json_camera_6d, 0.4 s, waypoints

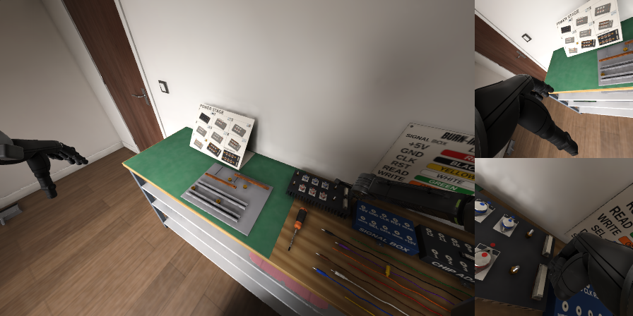R 484 177 688, 0 76 65, 71 -45 53, 0, tips 18 37 67, 13 49 107, 5 37 63, -9 33 56, -19 32 50. L -377 39 352, 0 76 65, 13 64 -76, 81, tips 13 10 103, 18 -89 104, 3 -90 105, -11 -90 102, -24 -88 86. Base. Camera 663, 0 -76 -65
{"right": {"position": [0.484, 0.177, 0.688], "rotation": [-0.701, -0.464, 0.542, 0.713, -0.455, 0.533], "gripper": 0.000, "thumb": [0.018, 0.037, 0.067], "index": [0.013, 0.049, 0.107], "middle": [0.005, 0.037, 0.063], "ring": [-0.009, 0.033, 0.056], "little": [-0.019, 0.032, 0.050]}, "left": {"position": [-0.377, 0.039, 0.352], "rotation": [0.992, -0.084, 0.098, 0.130, 0.643, -0.755], "gripper": 0.081, "thumb": [0.013, 0.010, 0.103], "index": [0.018, -0.089, 0.104], "middle": [0.003, -0.090, 0.105], "ring": [-0.011, -0.090, 0.102], "little": [-0.024, -0.088, 0.086]}, "base": [0.000, 0.000, 0.000]}

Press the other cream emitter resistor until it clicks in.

{"right": {"position": [0.510, 0.144, 0.720], "rotation": [-0.701, -0.467, 0.539, 0.713, -0.458, 0.530], "gripper": 0.000, "thumb": [0.018, 0.037, 0.067], "index": [0.014, 0.040, 0.105], "middle": [0.005, 0.037, 0.062], "ring": [-0.008, 0.034, 0.056], "little": [-0.019, 0.032, 0.050]}, "left": {"position": [-0.378, 0.039, 0.353], "rotation": [0.992, -0.085, 0.098, 0.129, 0.644, -0.754], "gripper": 0.081, "thumb": [0.013, 0.010, 0.103], "index": [0.018, -0.089, 0.104], "middle": [0.003, -0.090, 0.105], "ring": [-0.011, -0.090, 0.102], "little": [-0.024, -0.088, 0.086]}, "base": [0.000, 0.000, 0.000]}
